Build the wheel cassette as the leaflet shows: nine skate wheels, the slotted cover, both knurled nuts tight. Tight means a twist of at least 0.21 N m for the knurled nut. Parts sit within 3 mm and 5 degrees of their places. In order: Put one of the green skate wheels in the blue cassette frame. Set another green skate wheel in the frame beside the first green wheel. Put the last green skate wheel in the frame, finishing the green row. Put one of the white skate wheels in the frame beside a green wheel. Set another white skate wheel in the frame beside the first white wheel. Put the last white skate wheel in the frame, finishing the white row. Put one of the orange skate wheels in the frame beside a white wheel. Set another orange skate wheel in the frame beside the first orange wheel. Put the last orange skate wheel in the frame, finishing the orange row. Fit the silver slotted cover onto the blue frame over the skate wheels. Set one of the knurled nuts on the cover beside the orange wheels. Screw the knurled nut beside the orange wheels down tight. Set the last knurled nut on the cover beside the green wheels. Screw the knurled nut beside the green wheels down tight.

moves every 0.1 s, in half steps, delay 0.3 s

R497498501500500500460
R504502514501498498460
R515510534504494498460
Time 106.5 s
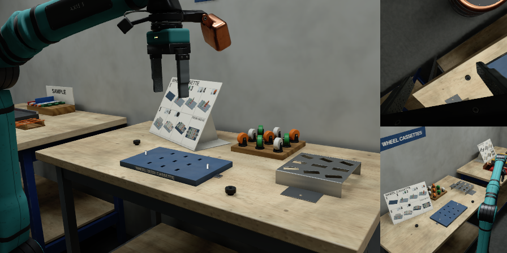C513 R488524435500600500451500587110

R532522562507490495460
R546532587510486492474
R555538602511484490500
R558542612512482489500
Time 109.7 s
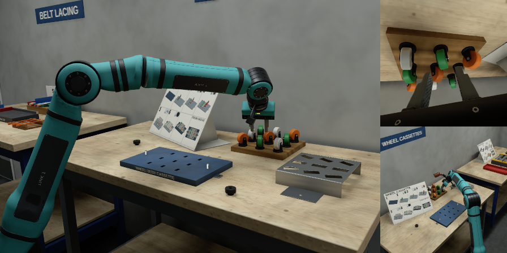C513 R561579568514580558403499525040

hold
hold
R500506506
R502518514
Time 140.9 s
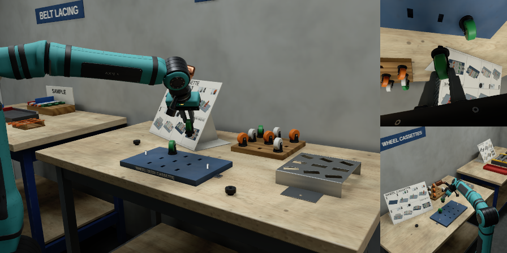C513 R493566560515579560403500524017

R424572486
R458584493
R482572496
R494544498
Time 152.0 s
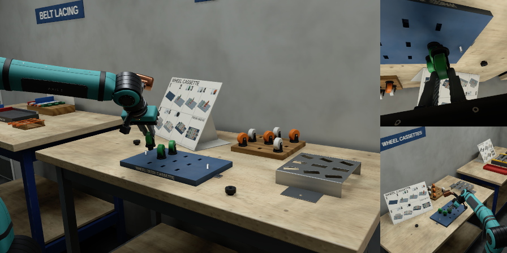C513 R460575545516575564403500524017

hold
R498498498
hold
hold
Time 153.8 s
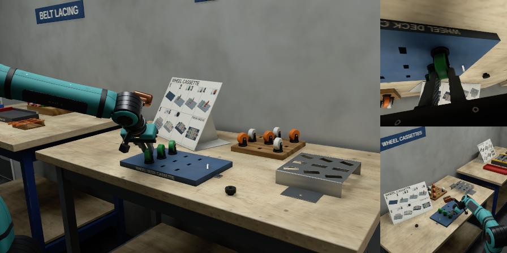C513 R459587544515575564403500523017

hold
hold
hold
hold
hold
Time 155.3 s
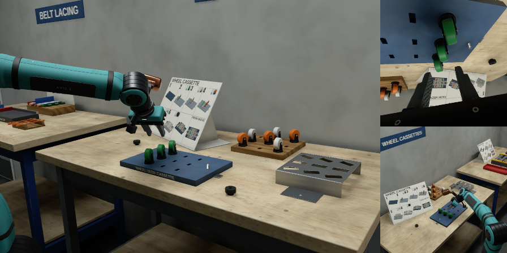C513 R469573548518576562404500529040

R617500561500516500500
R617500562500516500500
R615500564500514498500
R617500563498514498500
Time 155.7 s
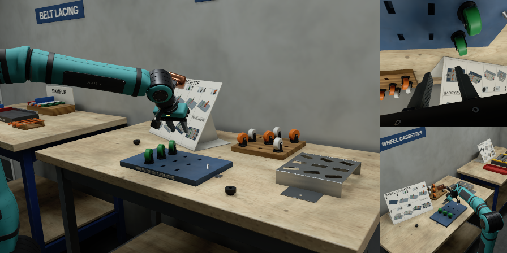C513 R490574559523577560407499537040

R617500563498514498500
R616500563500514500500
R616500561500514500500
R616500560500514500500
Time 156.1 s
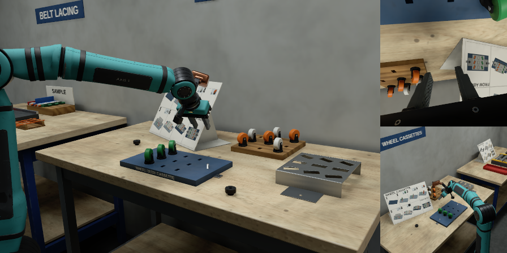C513 R510574570528578557411499545040

R616500562499514498500
R616500562499514498500
R609508562499514498500
R598518560500514500500
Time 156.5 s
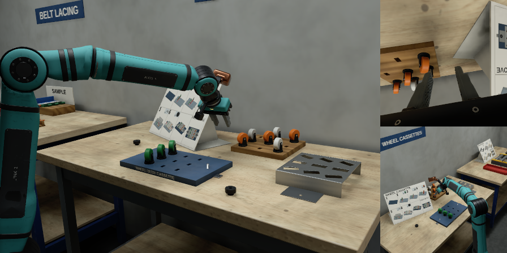C513 R530575581532578553415499552040

R575530550500512500500
R551532538500510500500
R526522522499506498500
hold
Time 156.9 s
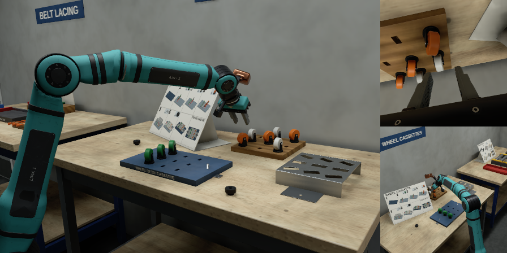C513 R550576591536579550419499559040

hold
hold
hold
R503510507
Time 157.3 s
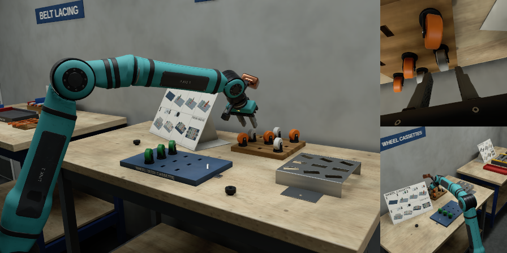C513 R557581597538579548422500563040

R511522515
R516534521
R516532521500498500500
R508522514
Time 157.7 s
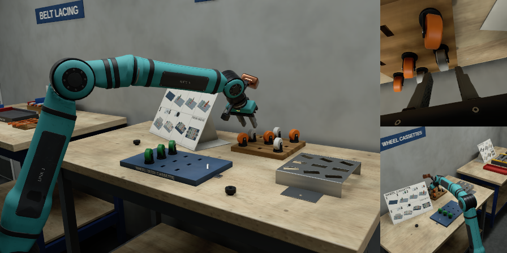C513 R557581597538579548422500563040

hold
hold
R497496499500500500460
hold
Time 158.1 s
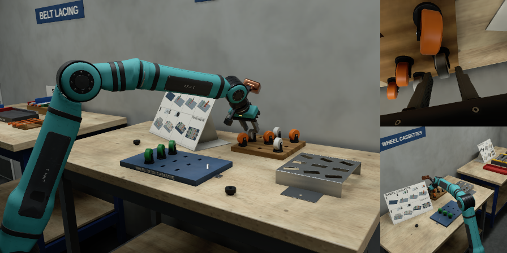C513 R560587600538579548422500562040

hold
hold
hold
hold
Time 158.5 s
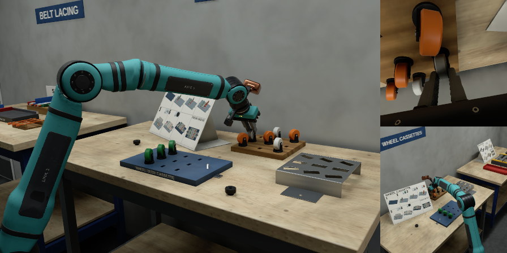C513 R560587600538579548422500562017

R498472501
R497442499
R489404494
R474388485
R444400465
R414430446
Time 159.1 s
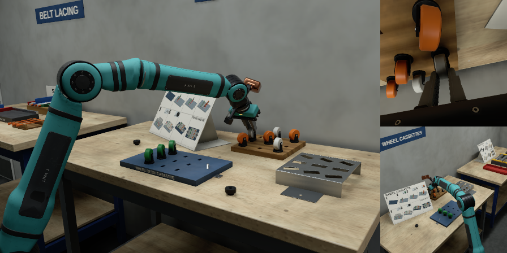C513 R560584601538579548421500562017

R390462432
R379482426
R379494425
R379498425
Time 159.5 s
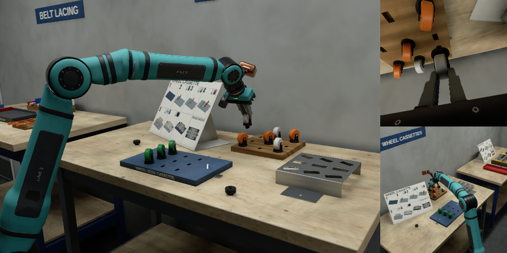C513 R552568596538579548422500562017

R378500424
R377498424
R376498424
R376498424
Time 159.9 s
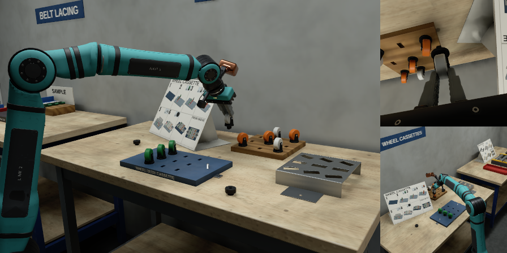C513 R532566583538579549422500562017

R378502424
R382512427
R402542439
R427572455
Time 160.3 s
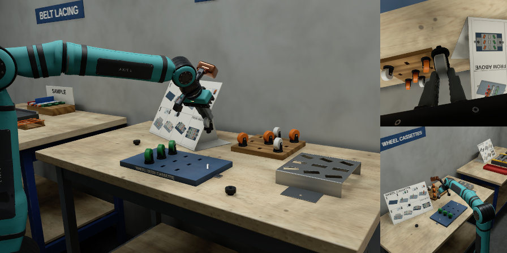C513 R511566570538579548422500562017

R459586474
R480576489
R492546497
R497520499
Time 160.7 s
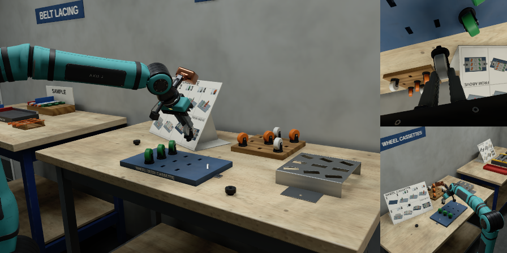C513 R494572559538579548422500562017

hold
hold
hold
R499500498
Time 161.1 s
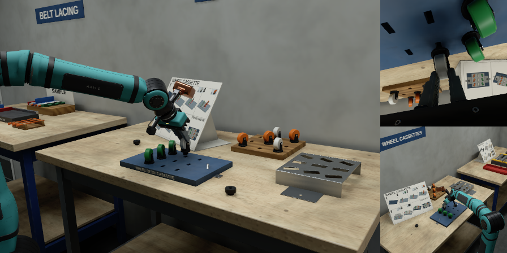C513 R491582558538579548422500562017

R499504498
R499508498
R498510501
R498510501
R497512499
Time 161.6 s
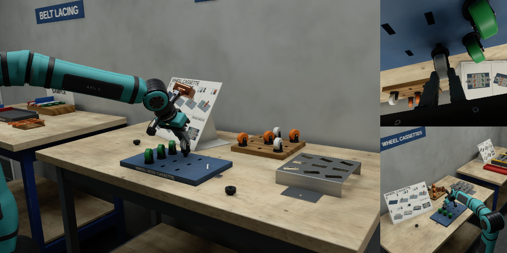C513 R491583558538579548421500562017

R499512498
R499512498
R500510500
R497506499
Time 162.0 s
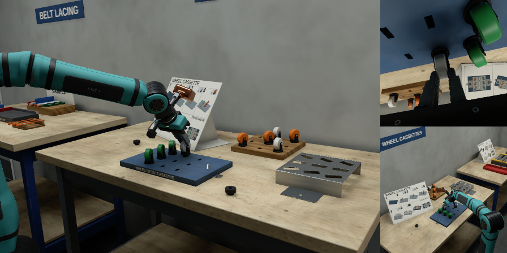C513 R491585558538579548421500562017

R497502499
R497500499
hold
hold
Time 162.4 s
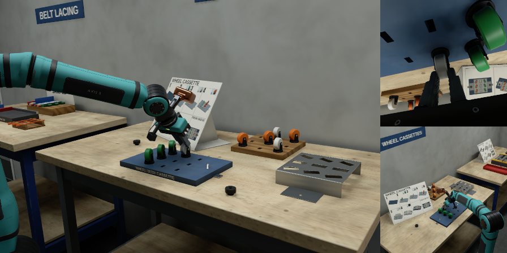C513 R491587558538579548422500562017

R498500501500500500523
hold
hold
hold
hold
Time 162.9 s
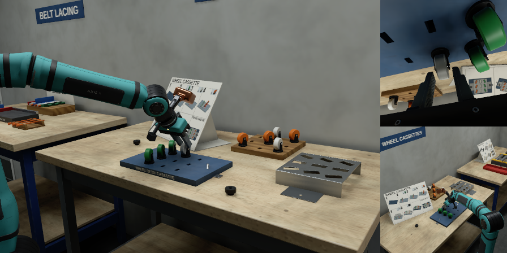C513 R491588558538579548422500562040

hold
R498474496
R500450496
R515422494
R536416493
R571436493
R602466494
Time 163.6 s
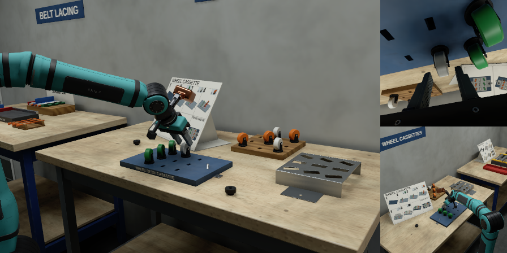C513 R491585558538579548421500562040

R622490496
R628500495
R628500495
R627500496
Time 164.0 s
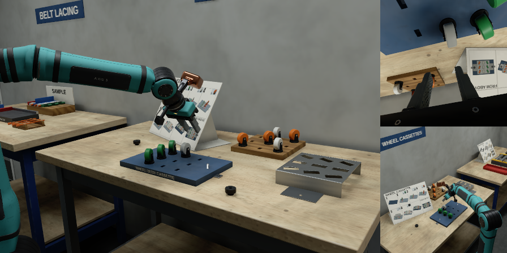C513 R501573557538579548422500562040

R627502496
R627502498
R627502496499502498500
R627500498
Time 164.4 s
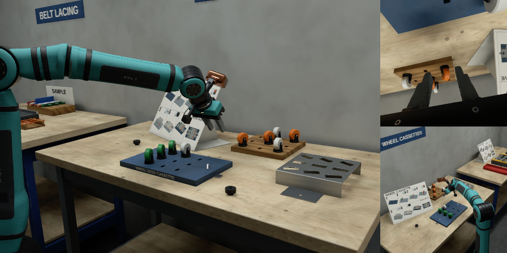C513 R524574556537579548421499562040

R626500498
R626502498500500500500
R621510502
R609520509
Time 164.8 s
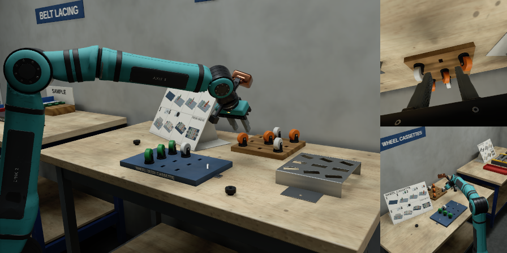C513 R546574556538579548422500562040

R582528517
R554532520
R524522516
R508510509
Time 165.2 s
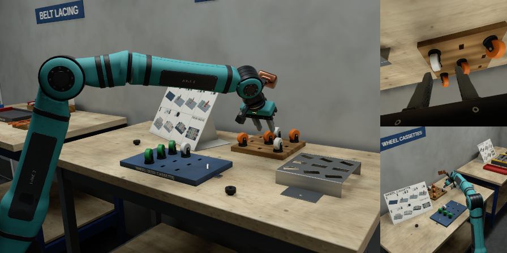C513 R567576556537580548422499562040

hold
hold
hold
hold
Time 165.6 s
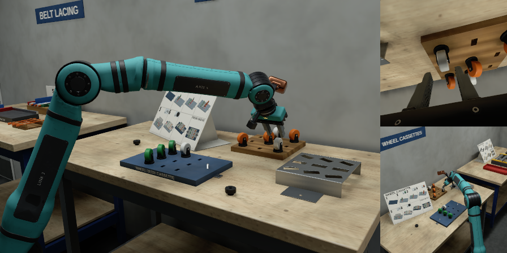C513 R575581558537580548422499562040

hold
R496496502
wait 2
R502508510
R508520518
R513530525497500499500
R512530523
R508520514
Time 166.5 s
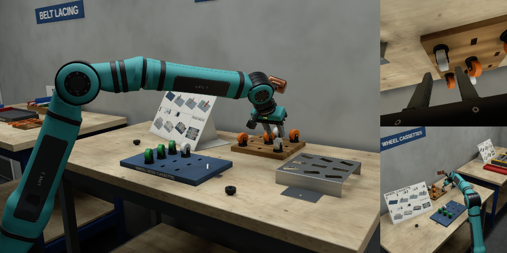C513 R575581559538579548422500562040

hold
R498500501
R496496502500500500460
hold
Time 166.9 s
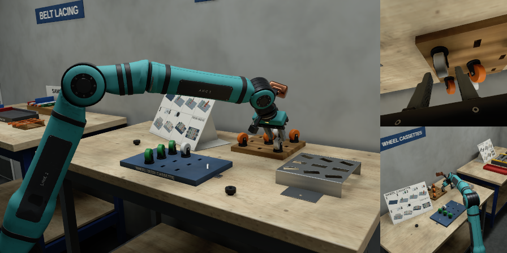C513 R577587563538580547422500562040

hold
hold
hold
hold
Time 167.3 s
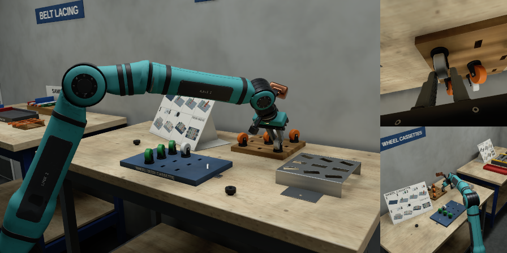C513 R577587563538580547422500562017

R497474499
R496446500
R490410498
R477394497
R447400493
R411424487
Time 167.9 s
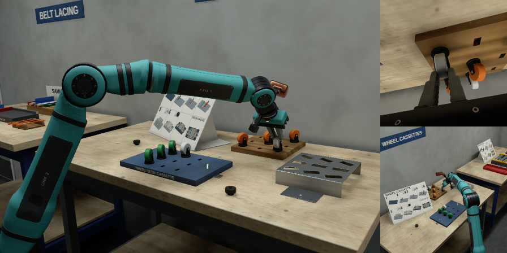C513 R577584563538580547422500562017

R383454482
R370478478
R366494478
R366498478
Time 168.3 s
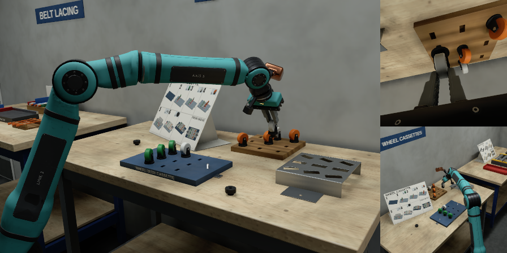C513 R570568561538580547422500562017

R366498478
R365498476
R365498476
R365496476
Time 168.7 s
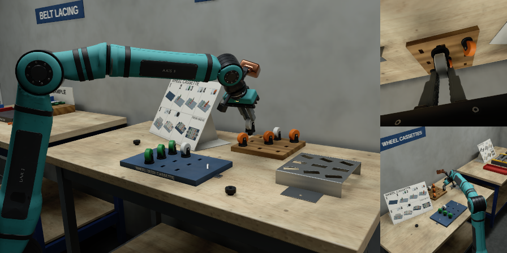C513 R548566558538580547422501562017

R365496476
R366498478
R366498478
R366498478
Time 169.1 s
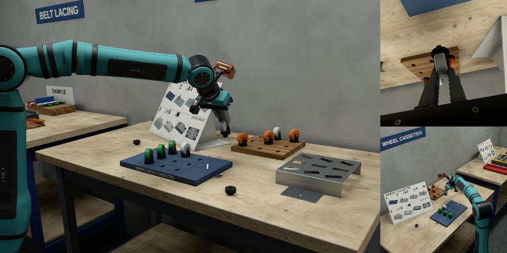C513 R525566554538580547422501562017

R368504477
R372516477
R398546481
R426572486
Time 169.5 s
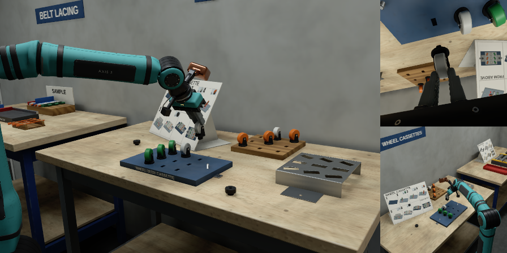C513 R502566550538580547422501562017

R460582494
R481572497
R492542497
R497518497
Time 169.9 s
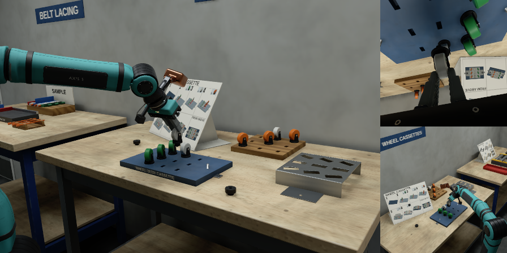C513 R484572547538580547422501562017

R499502498
hold
hold
hold
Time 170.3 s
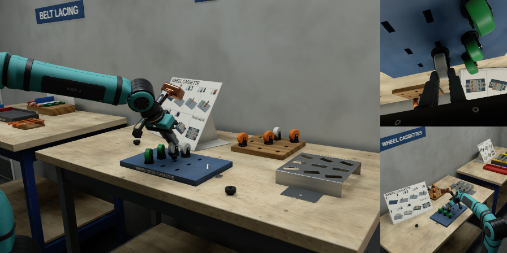C513 R481582546538580547422501562017

hold
R499498498
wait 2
R499500498
R499502498
R499506498
R499510498
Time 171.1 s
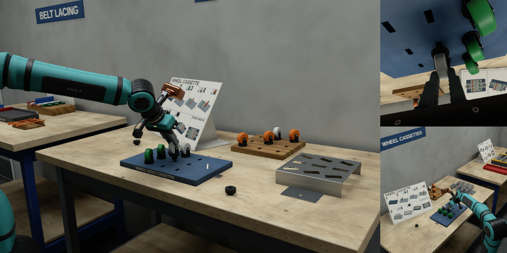C513 R482582546538580547422500562017

R499512498
R499512498
R497512499
R499514498
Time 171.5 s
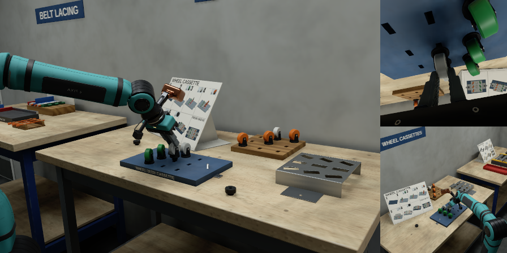C513 R482583546538580547422500562017

R499512498
R499510498500500500500
hold
hold
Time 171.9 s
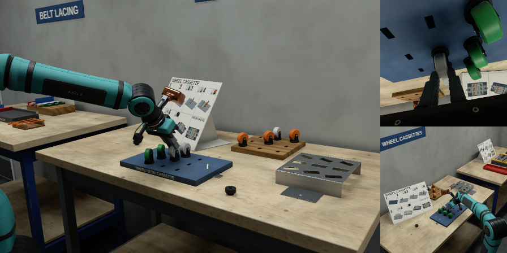C513 R482586546538580547422500562017

hold
R500500500500500500523
hold
hold
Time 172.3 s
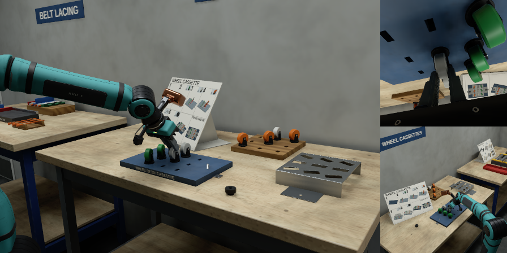C513 R482587546537580547422500562017

R497498499
hold
hold
hold
R497474497
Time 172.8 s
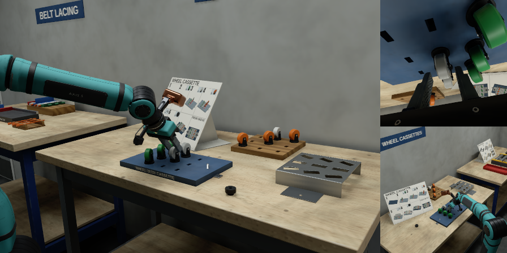C513 R482587546537580547422500562040

R499448498
R516420506
R541414519
R575438537
R600468550
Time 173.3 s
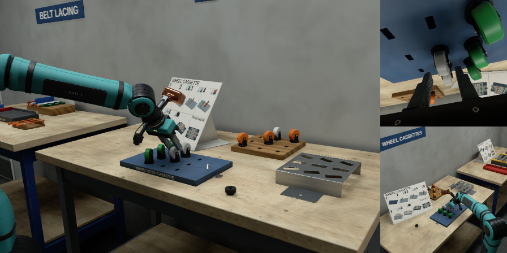C513 R482584546537580547422500562040

R617492558501500497500
R621500563
R621502563503500497500
R619502562
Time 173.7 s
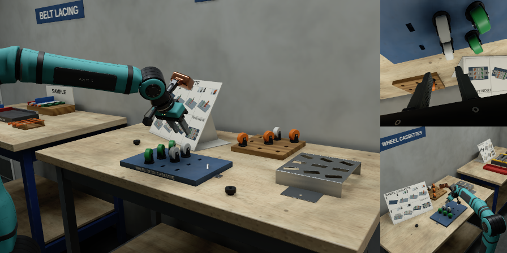C513 R492573551537580547422500562040

R620502561
R620500561
R621500563
R619500564504500498500
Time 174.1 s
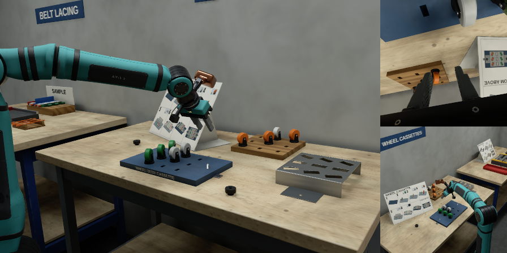C513 R514574561538579548422500562040

R618500562
R620500561503500497500
R620500562
R620500562
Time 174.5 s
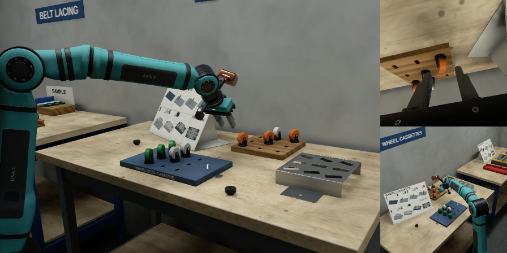C513 R535574572538579548422500562040

R620500562503502497500
R618502563
R614508562
R603518562
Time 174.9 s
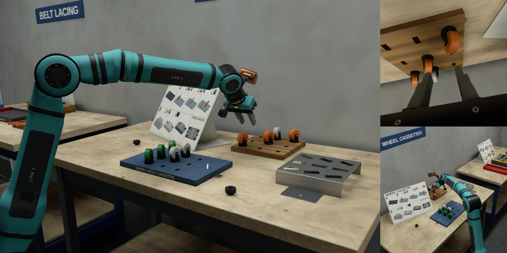C513 R556575583538579549422500562040

R579528553
R553530542
R527520523
R511508510
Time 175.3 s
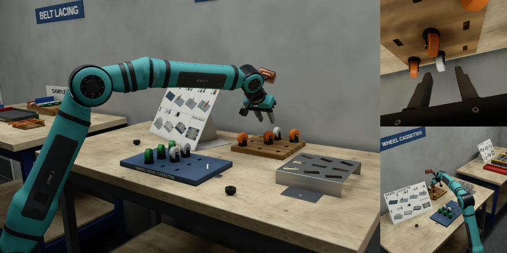C513 R576576594539578549422500563040

R501500502502500499500
hold
R497498499
R498500501
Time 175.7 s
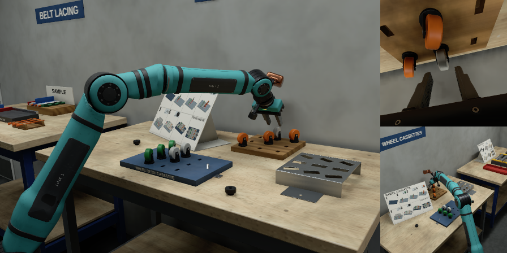C513 R583581599540578549422500563040

R503510507
R510522518
R516532522502498499500
R517532523
